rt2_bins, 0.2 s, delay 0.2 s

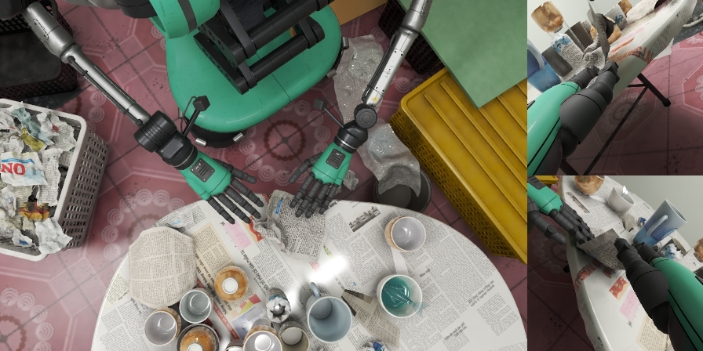R 356 -289 460, 21 5 -98, 94 25 21, 29, tips 55 104 75, 27 143 97, 4 153 102, -18 145 97, -40 123 85. L 459 -116 348, 10 -41 -90, -37 83 -42, 33, tips 59 -101 72, 27 -144 96, 4 -153 102, -17 -145 97, -40 -123 85. Camera 495 -291 1375, -12 9 -99, 58 81 0

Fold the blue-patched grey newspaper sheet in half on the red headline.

0 128 128 128 128 128 128 177 128 128 128 128 128 128 128 128 128 128 128 128 128 128 128 128 128 128 128 128 128 149 134 131 128 128 128 128 128 128 128 128 128 128 128 128 128
